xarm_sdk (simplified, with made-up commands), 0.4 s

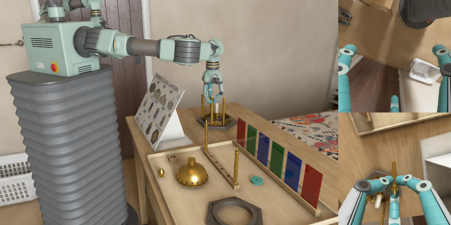R 395 -546 967, 0 0 -100, -14 99 0, 6, tips 0 -11 146, 9 5 146, -11 6 146. L 410 189 1204, 0 0 -100, -98 -22 0, 142, tips 0 82 147, 71 -41 147, -71 -41 147. Base. Camera -714 -1067 1371, 77 53 -35, 56 -83 -4
right.set_servo_cartesian([394.8, -546.3, 967.0, 179.8, 0.0, -171.8])
right.set_gripper_position(38)
right.move_thumb(0.0, -10.9, 145.6)
right.move_index(9.2, 5.3, 146.2)
right.move_middle(-10.5, 5.9, 146.2)
left.set_servo_cartesian([409.9, 188.7, 1204.2, 179.9, 0.1, -77.4])
left.set_gripper_position(850)
left.move_thumb(0.0, 82.0, 146.6)
left.move_index(71.1, -41.0, 146.5)
left.move_middle(-71.1, -41.0, 146.5)
base.move(0.0, 0.0, 0.0)

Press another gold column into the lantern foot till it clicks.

right.set_servo_cartesian([479.9, -488.4, 962.4, 179.9, 0.2, -171.8])
right.set_gripper_position(75)
right.move_thumb(0.0, 8.1, 133.7)
right.move_index(-15.5, -8.7, 127.4)
right.move_middle(14.7, -8.5, 127.0)
left.set_servo_cartesian([409.7, 188.7, 1204.1, 179.8, 0.0, -77.5])
base.move(0.2, 0.1, 0.0)
